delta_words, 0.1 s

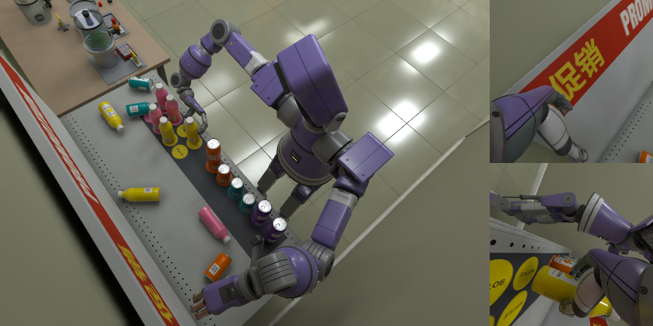R -148 1115 673, -22 36 -91, 97 1 -24, 47, tips 15 16 124, 21 78 125, 4 78 126, -13 78 122. L -18 815 12, -12 99 -9, 93 15 34, 77, tips 15 -1 125, 21 -93 125, 4 -92 125, -13 -93 121. Base. Camera 1214, 6 90 42, 100 -7 0

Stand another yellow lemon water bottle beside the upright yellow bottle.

R down 14 tipaway 0 close 15t499529492i499483497m500490498r500496499 L right 0 close 1t500499500i500500500m500501500r500501500 B500500500
